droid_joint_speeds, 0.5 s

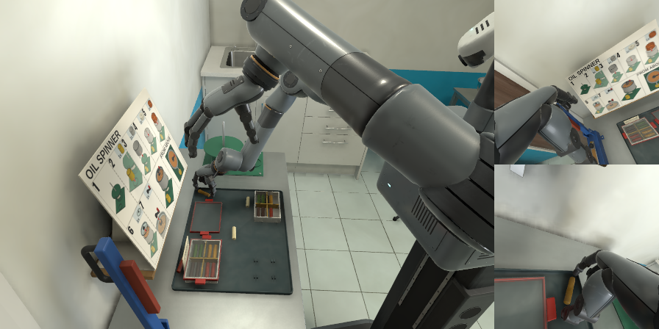R joints 74 73 -133 85 28 -32 136, 561 -527 31, 3 -2 -100, 65 -76 3, 41, tips 17 7 124, 27 85 125, 6 43 75, -13 40 67. L joints 119 42 -76 79 -92 88 -116, 534 -76 538, 0 0 -100, -100 0 0, 96, tips 17 13 122, 29 -106 123, 6 -107 125, -18 -107 121. Torso joints 758. Camera 592 439 859, -16 -79 -59, -98 18 3

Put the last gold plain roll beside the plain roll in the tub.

[-0.12, 0.07, 0.18, 0.07, -0.05, -0.09, -0.06, 0.57, 0.000, 0.000, 0.000, 0.000, 0.000, 0.000, 0.000, 0.000, 0.000, 0.000, 0.000, 0.000, 0.00, 0.00, 0.00, 0.00, 0.00, 0.00, 0.00, 0.00, 0.000, 0.000, 0.000, 0.000, 0.000, 0.000, 0.000, 0.000, 0.000, 0.000, 0.000, 0.000, 0.001]
